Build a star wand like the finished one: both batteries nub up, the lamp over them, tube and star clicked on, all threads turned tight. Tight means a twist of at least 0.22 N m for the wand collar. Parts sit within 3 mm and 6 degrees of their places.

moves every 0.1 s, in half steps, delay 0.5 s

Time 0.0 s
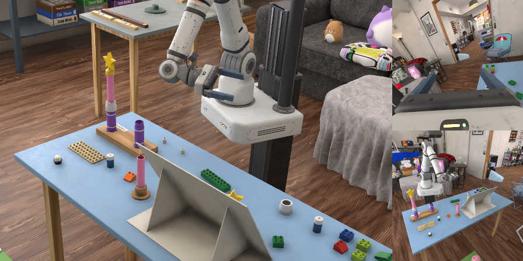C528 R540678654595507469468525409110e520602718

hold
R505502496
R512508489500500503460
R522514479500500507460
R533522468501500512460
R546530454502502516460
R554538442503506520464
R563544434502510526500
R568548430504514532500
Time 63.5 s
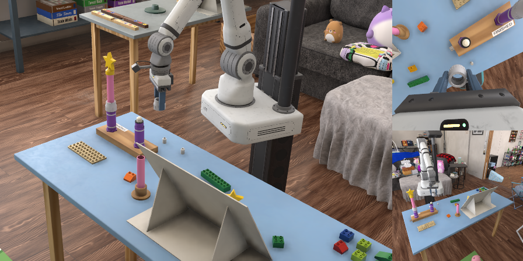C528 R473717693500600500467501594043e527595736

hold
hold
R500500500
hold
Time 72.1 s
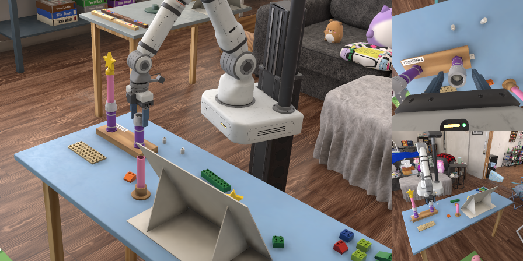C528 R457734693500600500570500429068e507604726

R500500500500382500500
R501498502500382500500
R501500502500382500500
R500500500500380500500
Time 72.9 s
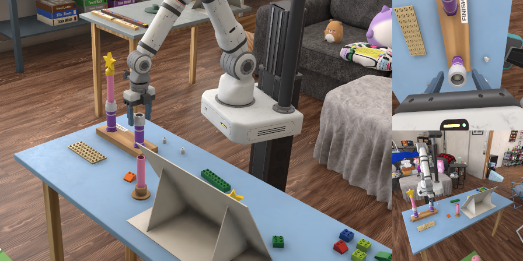C528 R456734693500600500556500583068e507604726

R500500500500458500500
hold
hold
hold
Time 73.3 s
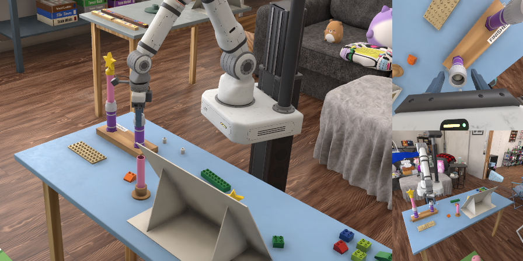C528 R457734693500600500481500598055e507604726

R500498500500500500496
hold
hold
hold
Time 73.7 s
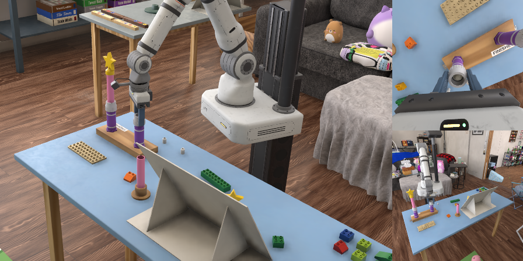C528 R456734693500600500463500593043e506604726

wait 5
R500498500500526500500
R500498500500554500500
R500498500500586500500
R500498500500606503500
R500498500500616503500
R500498500500618500500
R500498500500620500500
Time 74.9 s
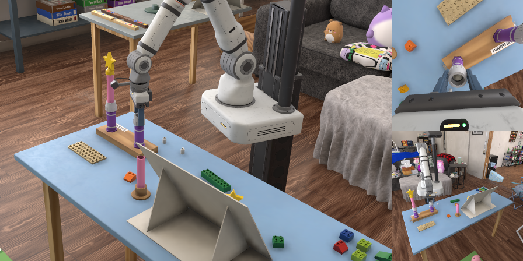C528 R456734693501600500474500597043e506604726

R500498500500620500500
R502498499498620501500
R500498500498618501500
R500498500498618501500
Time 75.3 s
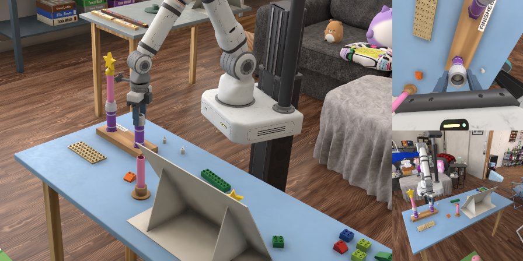C528 R456734693500600500554500584043e507604726

R500498500500620500500
R500498500500620500500
R500498500498620501500
R500498500498620501500
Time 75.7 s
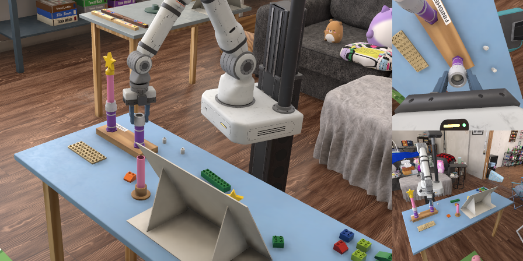C528 R457734693500600500599500516043e507604726

R500498500498620501500
R500498500498618501500
R500498500498618501500
R500498500498620501500
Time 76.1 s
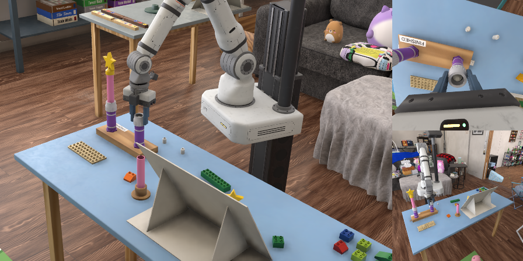C528 R456734693500600501584500446043e506604726

R500500500498620501500
R500500500498620501500
R500500500498620501500
R500498500498620501500
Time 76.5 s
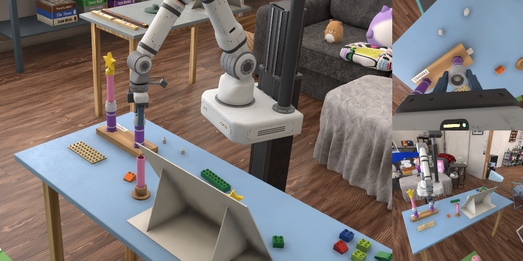C528 R457734693500600500517500401043e507604726

R500498500498618501500
R500498500498618501500
R500498500498620501500
R500498500498620501500
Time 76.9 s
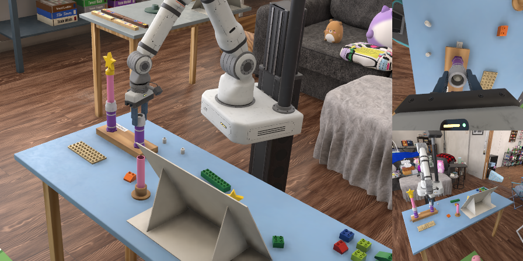C528 R457734693500600500438500422043e506604726

R500498500498616501500
R499498498500598500500
R499498498500570500525
R500498500500518500500
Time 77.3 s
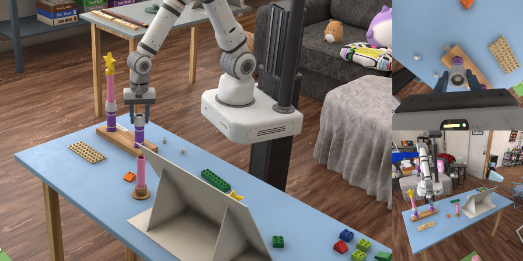C528 R457734693500600500400500493043e506604726

R500498500498464501500
R501500502500420500500
R500500500501394502500
R502500499501382502500
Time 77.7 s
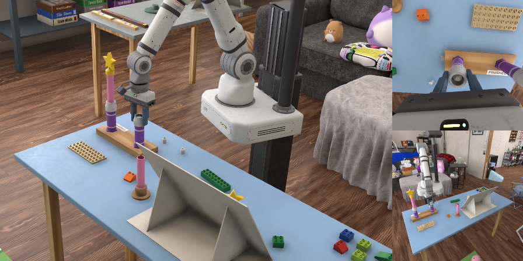C528 R456734693501600500422500563043e506604726

R502500499500380500500
R501500502502382499500
R498500501502382499500
R500500500500382500500
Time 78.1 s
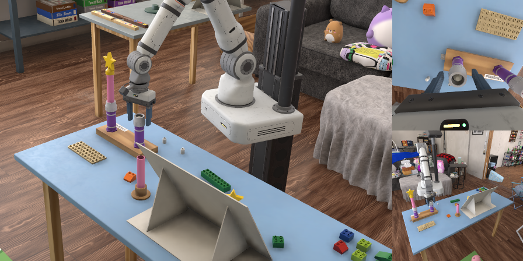C528 R456734693500600500404500527068e506604726

R500500500500380500500
R500500500500380500500
R500498500500382500500
R500498500502382499500
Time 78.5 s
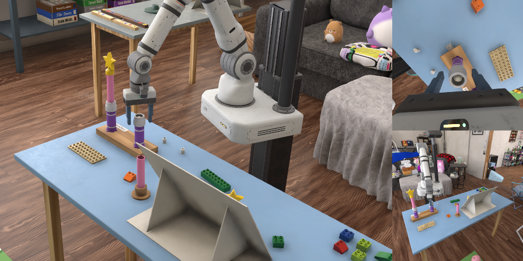C528 R457734693500600500410500456068e506604726

R501500502502382499500
R500500500500380500500
R500500500500380500500
R500498500500382500500
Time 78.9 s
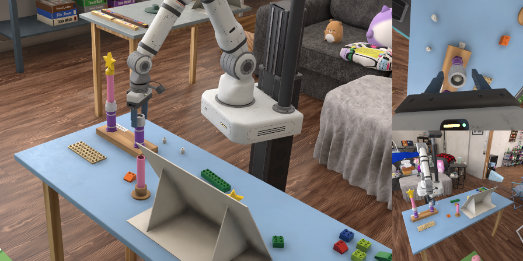C528 R457734693500600500473500404068e506604726

R500500500500382500500
R500500500500382500500
R500500500501380502500
R500500500501380502500
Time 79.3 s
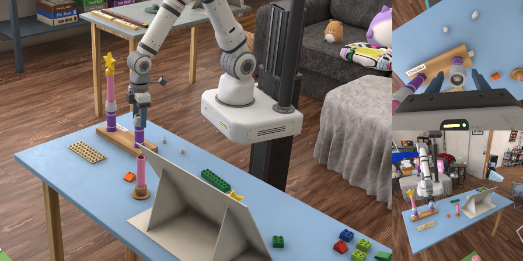C528 R456734693500600500553500415068e506604726

R500500500500382500500
R500500500502382499500
R500498500500380500500
R500498500500380500500
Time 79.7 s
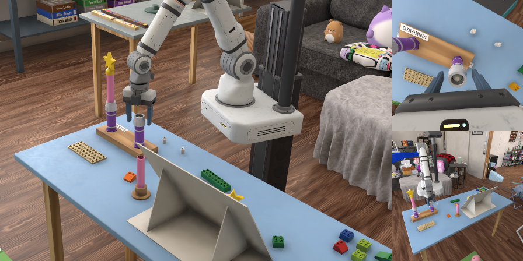C528 R456734693500600500600500492068e506604726

R501500502500382500500
R500500500501382502500
R500500500501384502472
R500498500500402500500
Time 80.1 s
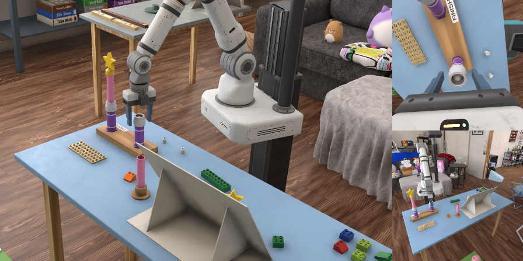C528 R456734693500600500573500569068e506604726

R500500500500426500500
R500500500500458500500
hold
hold
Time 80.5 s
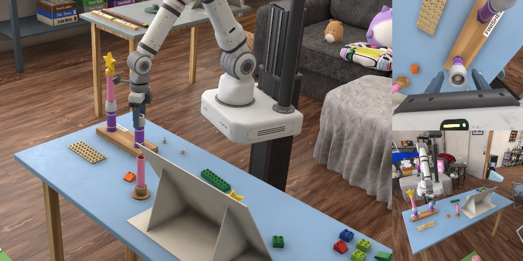C528 R456734693500600500499500600068e506604726

R500500500500500500500
hold
hold
hold
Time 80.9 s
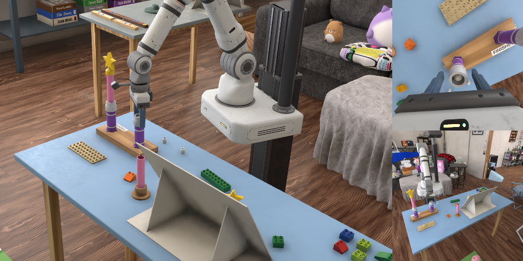C528 R457734693500600500465500594063e506604726

R500500500500500500496
hold
R500502500
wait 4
R500502500500526500500
R500502500500554500500
R500502500500586500500
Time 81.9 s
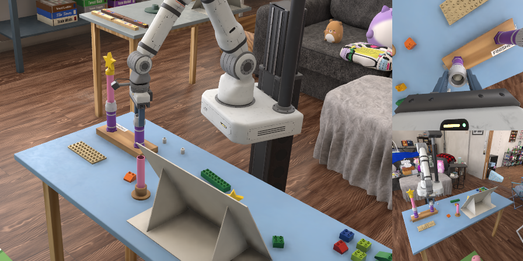C528 R457734693500600500464500593043e506604726

R500502500500606500500
R500502500500618500500
R500502500500620500500
R500502500500620500500
R500502500500620500500
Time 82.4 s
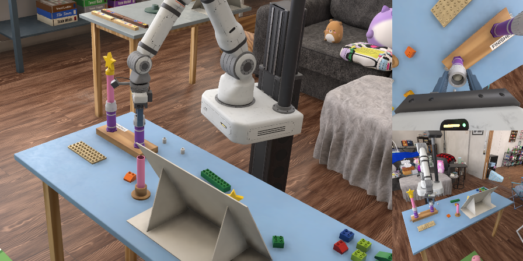C528 R456734693500600500496500600043e506604726

R500502500498620501500
R500502500498618501500
R500502500498618501500
R499502498499620498500
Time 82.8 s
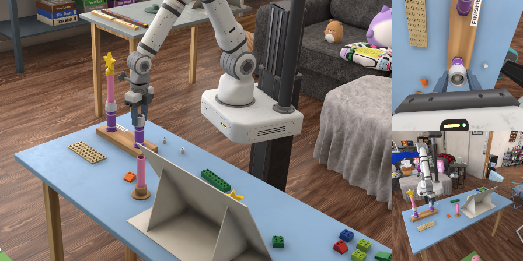C528 R456734693500600500563500577043e506604726

R499502498500620500500
R500502500498618501500
R502502499498618501500
R500502500498620501500
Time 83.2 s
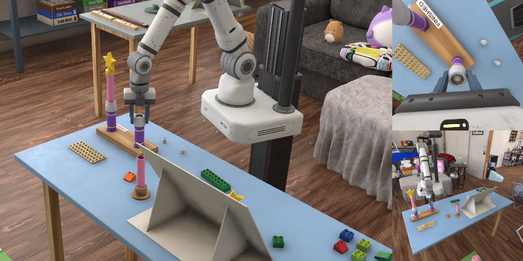C528 R457734693500600500600500495043e506604726

R500502500500620500500
R500502500498618501500
R500502500498618501500
R500502500498620501500
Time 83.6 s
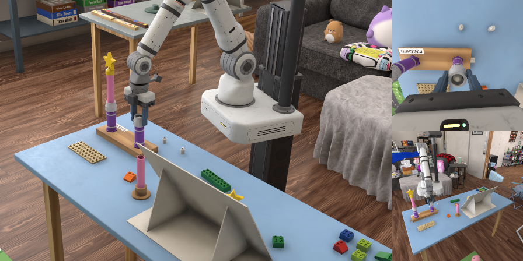C528 R456735693500600500571500430043e506604726

R499502498497620500500
R499502498498618501500
R500502497498618501500
R502502499498620501500
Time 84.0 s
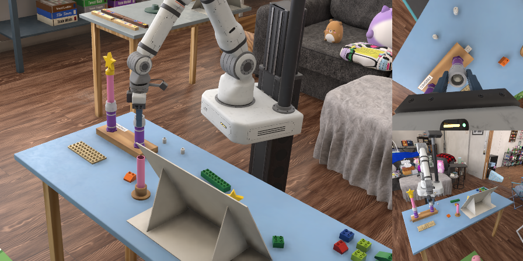C528 R456735693500600500496500400043e506604726

R500502500498620501500
R500502500498618501500
R499502498498618501500
R499502498498616501500
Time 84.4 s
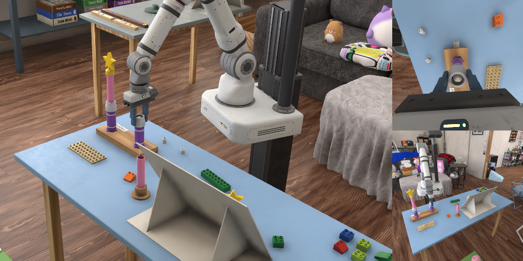C528 R456735693500600501423501436043e506604726

R499502498498600501500
R500502500500572500525
R500502500500520500500
R500502500500470500500
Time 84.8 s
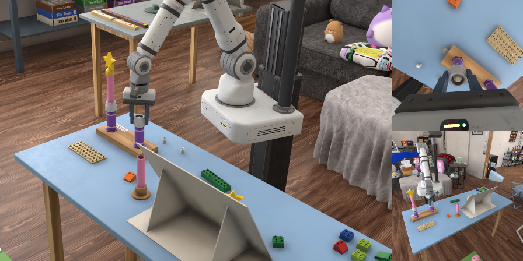C528 R457735693500600500401500514043e506604726

R500502500500430500500
R500502500500408500500
R500502500500398500500
R500502500501394502500
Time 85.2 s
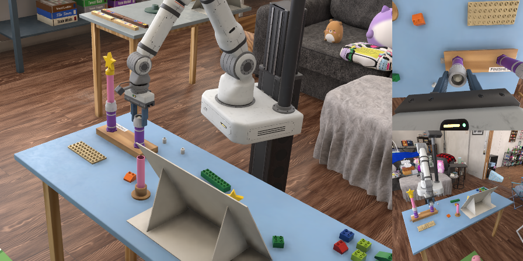C528 R456735693500600500427500568043e506604726

R500500500501394502500
R503498500500396500500
R501498502502398499500
R500500500502398499500
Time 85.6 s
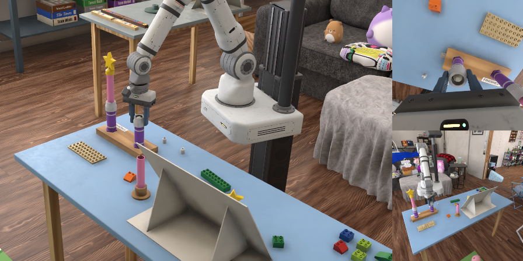C528 R456735693500600500401500517053e506605726

R499500498500396500500
R500500500500396500500
R501500502500398500500
R500500500500400500472
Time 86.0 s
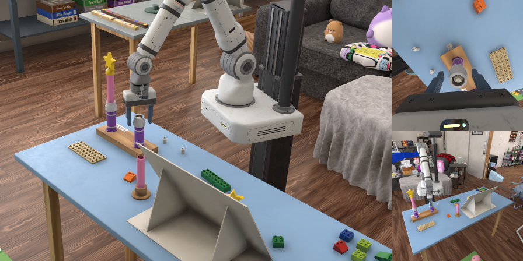C528 R457735693500600500416500446068e506604726

R500500500500416500500
R500498500500436500500
R500498500502464499500
R500500500
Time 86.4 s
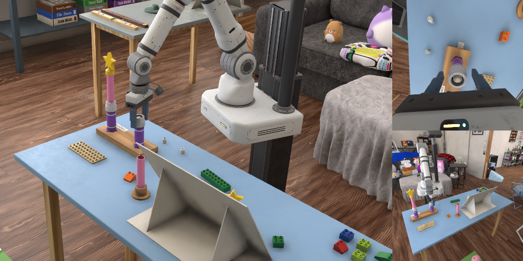C528 R456735693500600500464500407068e506604726

R500500500500498500500
hold
hold
R500502500500500500496
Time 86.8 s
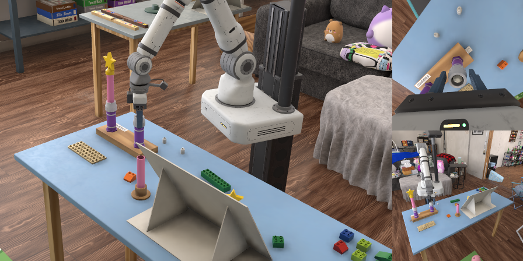C528 R457735693500600500517500401051e506604726

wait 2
R500502500500522500500
R500502500500546500500
R500502500500570500500
R500502500500586500500
R500502500500596500500
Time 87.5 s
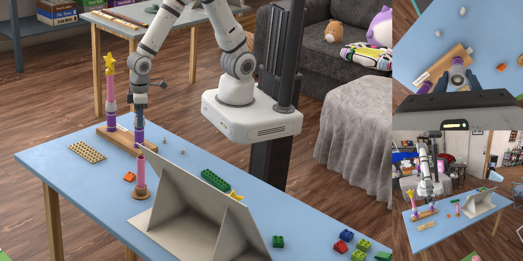C528 R456735693500600500520500402043e506604726

R500502500500600500500
R500502500500600500500
R500502500500596500500
R500502500500576500500
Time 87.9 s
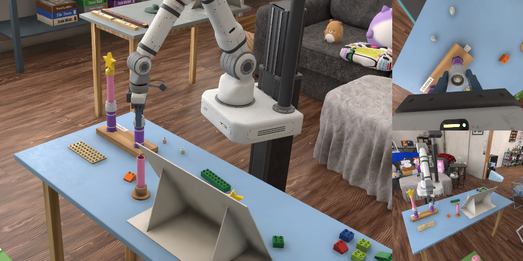C528 R456735693500600500485500401043e506605726

R500502500500552500500
R500502500500532500500
R500502500500522500500
R500502500500516500500
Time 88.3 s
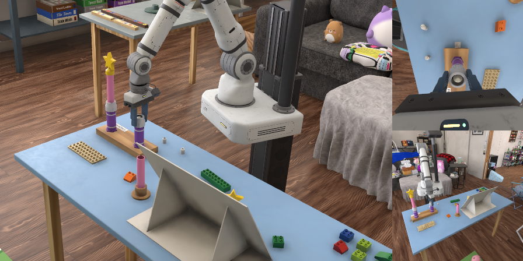C528 R456735693500600500426500433043e506605726

R501502502500514500500
R501502502500514500500
R500502500500514500500
R500502500500514500500
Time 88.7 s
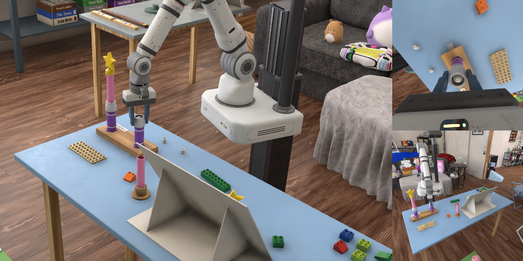C528 R456735693500600500408500460043e506605726

R500502500500516500500
R500502500500516500500
R500502500500514500500
R500502500500514500500
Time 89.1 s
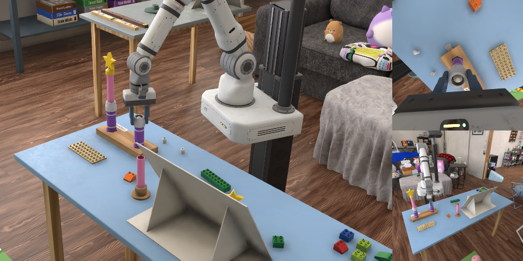C528 R456735693500600500404500472043e506605726

R500502500500514500500
R500502500500514500500
R500502500500514500500
R500502500500516500500
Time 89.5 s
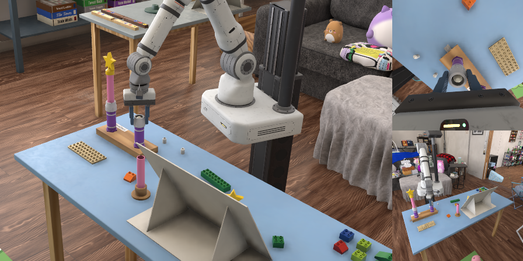C528 R456735693500600500402500481043e506605726

R500500500500516500500
R500500500500514500500
R500502500498514501500
R500500500498514501500
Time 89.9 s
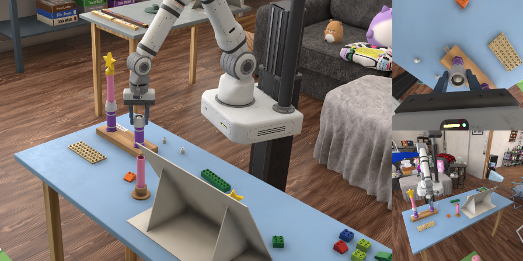C528 R456735693500600500400500492043e506605726

R500500500500516500500
R500500500500516500500
R500500500500514500500
R500500500500514500500
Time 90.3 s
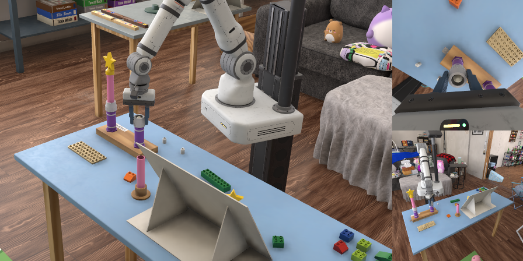C528 R456735693500600500400500503043e506605726

R500500500500514500500
R500500500500516500500
R500500500500516500500
R500500500500516500500
